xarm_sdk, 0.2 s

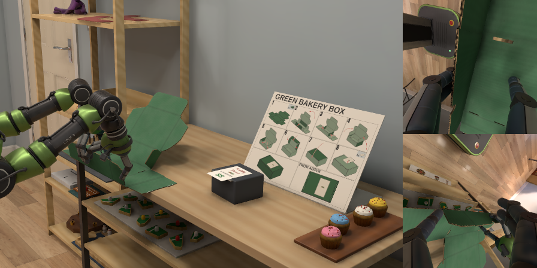R 455 -176 78, -1 58 -81, -61 64 47, 100, tips 0 -59 145, 12 58 147, -12 58 147. L 512 40 35, -24 -11 -96, 96 11 -26, 77, tips 0 81 143, 12 -13 146, -12 -15 146. Base. Camera -259 -1477 614, 62 74 -28, 77 -64 1
right.set_servo_cartesian([455.0, -175.6, 77.7, 150.2, 20.4, -147.8])
right.set_gripper_position(671)
right.move_thumb(0.0, -58.7, 145.1)
right.move_index(11.5, 57.8, 146.7)
right.move_middle(-11.5, 57.9, 146.6)
left.set_servo_cartesian([511.8, 39.6, 34.8, -165.1, 4.8, 97.7])
left.set_gripper_position(521)
left.move_thumb(0.0, 80.7, 143.0)
left.move_index(11.5, -12.8, 146.5)
left.move_middle(-11.5, -14.7, 145.6)
base.move(0.0, 0.0, 0.0)

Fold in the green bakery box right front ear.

right.set_servo_cartesian([442.6, -140.5, 76.3, 150.1, 20.2, -147.5])
right.set_gripper_position(674)
right.move_thumb(0.0, -58.8, 145.1)
right.move_index(11.5, 57.7, 146.4)
right.move_middle(-11.5, 58.2, 146.3)
left.set_servo_cartesian([505.1, 38.8, 24.1, -160.8, 4.7, 97.8])
left.set_gripper_position(421)
left.move_thumb(0.0, 63.4, 149.7)
left.move_index(11.5, -12.8, 146.4)
left.move_middle(-11.5, -9.3, 144.9)
